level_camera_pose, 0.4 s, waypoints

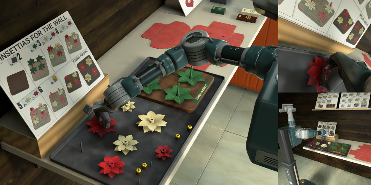R -145 937 1062, 0 100 1, -52 -1 85, 7, tips 17 29 106, 18 59 107, 7 44 73, -10 40 65, -22 39 59. Base. Camera 955, 0 60 80, 100 1 0
R464734516500600501448499585007t500500500i500500500m500500500r500500500l500500500 B500500500

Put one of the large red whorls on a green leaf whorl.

R464729516500600501448499585000t501508498i501492497m500500495r500500495l501501497
